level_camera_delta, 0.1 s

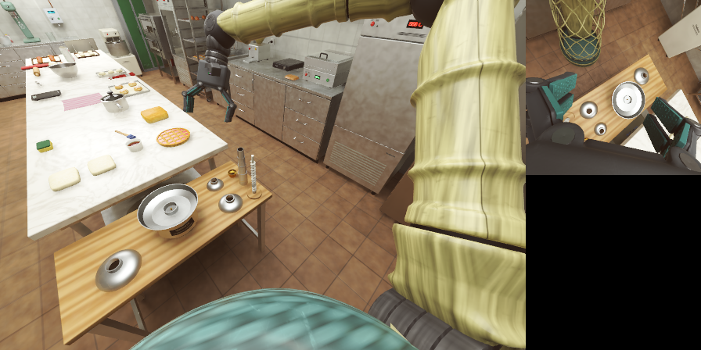R -169 274 542, -23 87 -43, -97 -20 13, 112. Camera 863, 0 69 72, 100 0 0

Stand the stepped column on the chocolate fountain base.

R524534546484516506500
